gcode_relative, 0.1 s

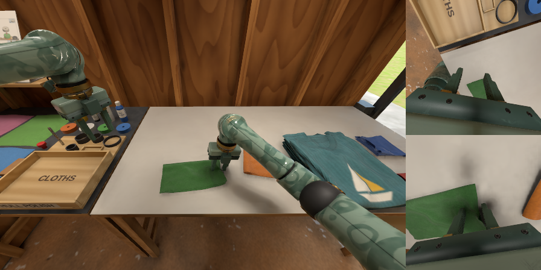R 540 -65 836, -1 13 -99, 10 -99 -13, 37. L 526 315 1036, 0 0 -100, 87 -50 0, 48. Base. Head 0 40. Camera 178 -1 1312, 77 0 -64, 0 -100 0

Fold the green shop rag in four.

T1 G91 G1 X0.1 Y0.8 Z0.0 A0.4 B0.2 C0.0 S33.1
